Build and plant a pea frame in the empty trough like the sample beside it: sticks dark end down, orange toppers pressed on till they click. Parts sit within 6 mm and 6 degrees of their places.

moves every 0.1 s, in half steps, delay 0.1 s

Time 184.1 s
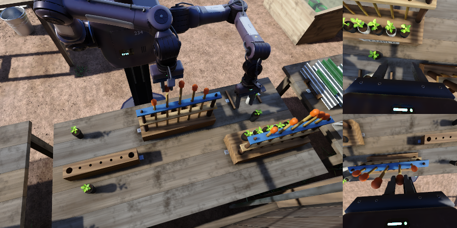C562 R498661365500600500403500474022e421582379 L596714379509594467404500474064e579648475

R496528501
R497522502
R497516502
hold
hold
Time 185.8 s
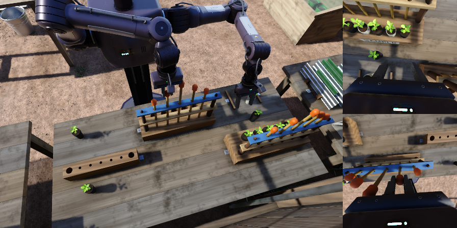C562 R498669365501600500403501474022e422585376 L596714379509594467404500474064e579648475

hold
R496522501
hold
R496520501
R495510504
R495500504501500502514
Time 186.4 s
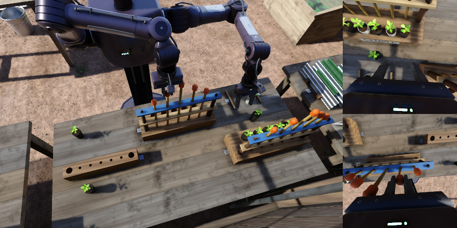C562 R499669365501600500403501474022e422585376 L596714379509594467404500474064e580648474

R497498502
hold
hold
hold
R497498502
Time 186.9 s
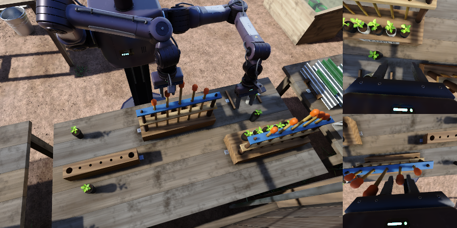C562 R498669365500600500403500474036e422585376 L596714379509594467404500474064e579648475

hold
hold
hold
hold
R497482502
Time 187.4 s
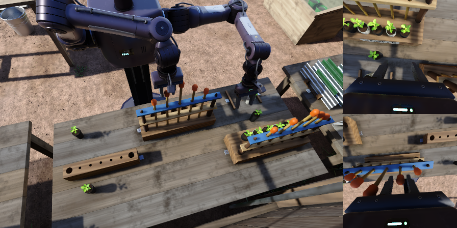C562 R499668365500600500403500474036e422585376 L596714379509594467404500474064e579648475

R494462499
R486448488
R474446472
R453464446
R435488426
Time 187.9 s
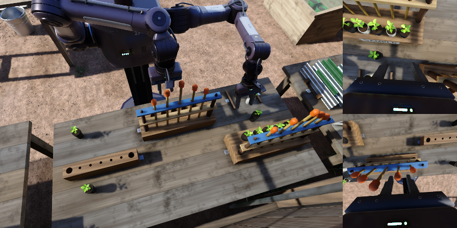C562 R495657360501600500403500474036e417580380 L596714379509594467404500474064e579648475

R428512417
R428528414e468506482
R432540419
R434546425
R438558429
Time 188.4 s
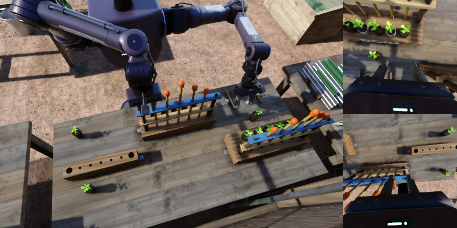C562 R476664337500600501403501474036e406583373 L596714379509594467404500474064e579648475

R440566430
R443570433e482542454
R447572438e477558444
R451568444e479558450
R458558452e484552459
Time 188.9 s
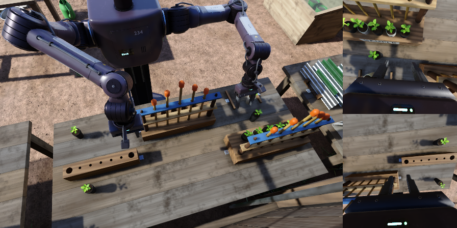C562 R461683318500600501403501474036e400595361 L596714379509594467404500474064e579648475

R469536466e492536473
R478518479
R488506491
hold
hold
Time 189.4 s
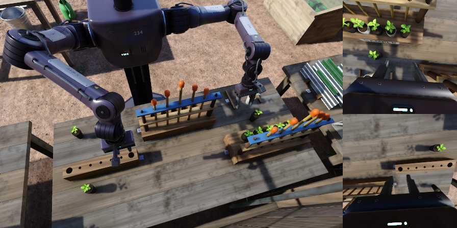C562 R455691311500600500403500474036e398600357 L596714379509594467404500474064e579648475

hold
B499500500
B491500500
B476501500
B461501499
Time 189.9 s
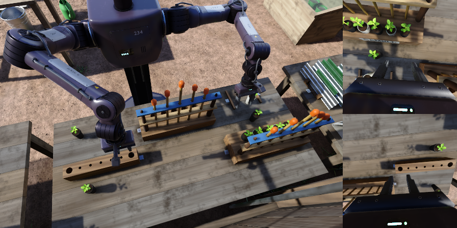C562 R455692313500600501403500474036e396600362 L596715382509594468404500474064e578648480

B452501499
B450501500
B457501500
B469501500
B486501500
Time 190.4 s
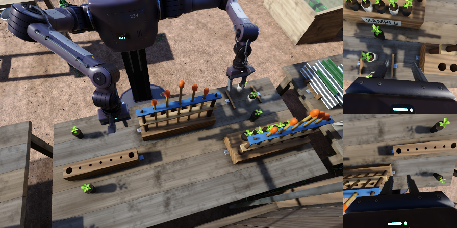C562 R448690340500600499403500474036e391600385 L589713408509594466404500474064e573648502

hold
hold
hold
hold
hold
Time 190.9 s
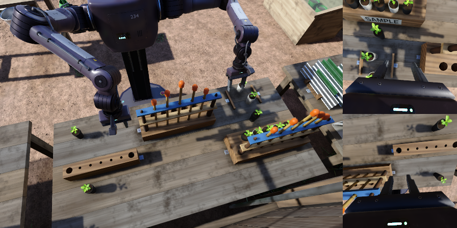C562 R449691338500600500403500474036e391600385 L590714406509594467404500474064e573648502

hold
hold
hold
hold
R488508491497500500528
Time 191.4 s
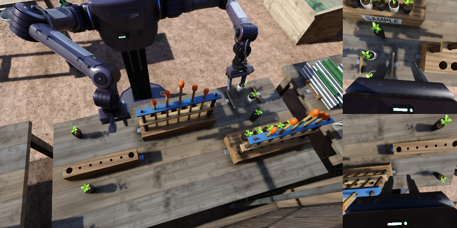C562 R449691338500600500403500474036e391600385 L590714407509594467404500474064e573648503

R474516480493500498500e481520489
R457532460486500495500e458536482
R441546440478500494500e441548480
R435552429471500492500e431554486
R431554427468500492500e428556492
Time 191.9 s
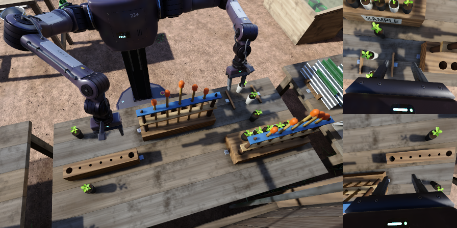C562 R437701325504599484403500474064e378610382 L589714407509594467404500474064e573648503

R431552427467500490500e432552500
R431550427465500491500e430560504
R432548429465500491500e428574508
R431550427465500491500e436572512
R431552424465500491500e447566516
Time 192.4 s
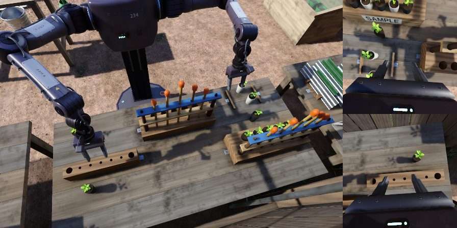C562 R418715305512588455403500474064e358627383 L589714407509594467404500474064e573648503

R435550426467500490500e461560512
R443548436474500492500
R457544448478498494500
R475534464485498497500
R488520479492500496500
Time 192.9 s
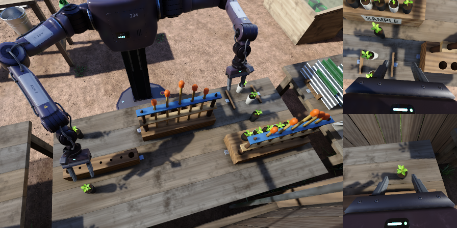C562 R404728289516576437403499474064e352639385 L589714407509594467404500474064e573648503

R498508491
R500502500
hold
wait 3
R501498502
R503498500
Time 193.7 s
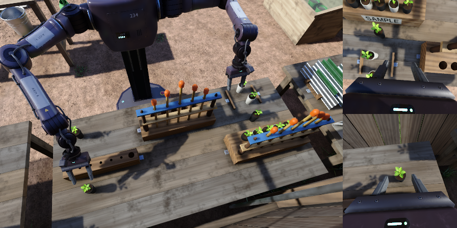C562 R404730287517575436403500474064e353640385 L589714407509594467404500474064e573648503

hold
hold
hold
R499510496
R500524487
R504536482
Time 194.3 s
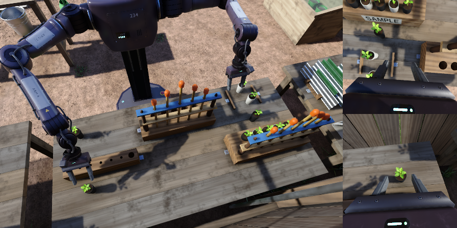C562 R405731286517575436403500474064e355641384 L589714407509594467404500474064e573648503

R506544478
R506546478
R504542479
R503532485
R501522492
